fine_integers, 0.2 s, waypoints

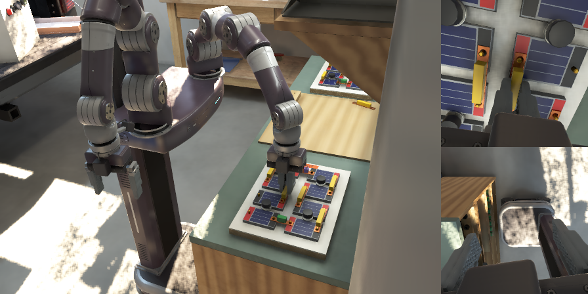R 101 -423 158, 0 1 -100, -99 -17 0, 94. L 454 -160 53, 3 -4 -100, -100 2 -3, 11. Base. Camera 681 -1011 782, -37 75 -56, 91 40 -7
10136,-42279,15802,-23970,20176,66,9400,45353,-16036,5312,21950,-22331,734,1071,0,0,0

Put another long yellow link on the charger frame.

10143,-42297,15792,-23980,20185,54,9400,45329,-16023,5322,21949,-22329,730,2571,-1,8,-1
